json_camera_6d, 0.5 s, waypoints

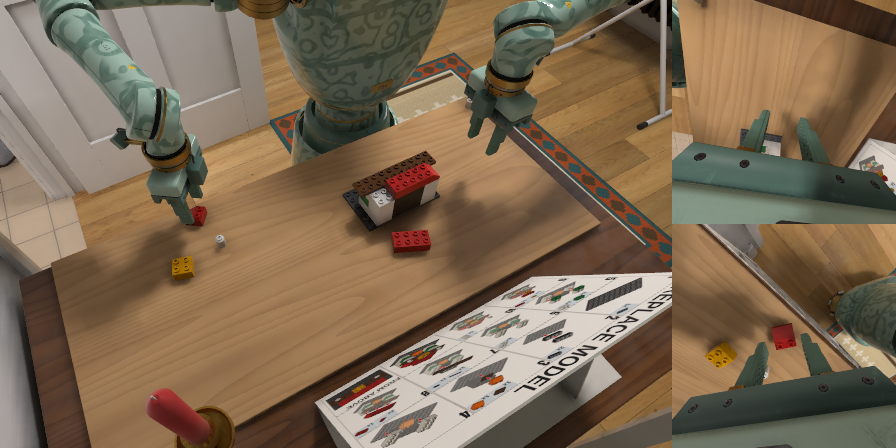R -255 -34 794, -1 57 82, 10 -82 56, 46. L 267 -153 816, -1 57 82, 50 71 -49, 39. Base. Camera 1470, 0 -57 -82
{"right": {"position": [-0.255, -0.034, 0.794], "rotation": [-0.995, -0.090, 0.050, 0.103, -0.820, 0.564], "gripper": 0.046}, "left": {"position": [0.267, -0.153, 0.816], "rotation": [0.865, -0.410, 0.289, 0.501, 0.713, -0.490], "gripper": 0.039}, "base": [0.000, 0.000, 0.000]}

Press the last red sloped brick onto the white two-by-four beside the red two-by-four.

{"right": {"position": [-0.256, -0.024, 0.811], "rotation": [-0.995, -0.085, 0.057, 0.103, -0.819, 0.565], "gripper": 0.046}, "left": {"position": [0.265, -0.153, 0.817], "rotation": [0.865, -0.410, 0.289, 0.501, 0.714, -0.489], "gripper": 0.039}, "base": [0.000, 0.000, 0.000]}
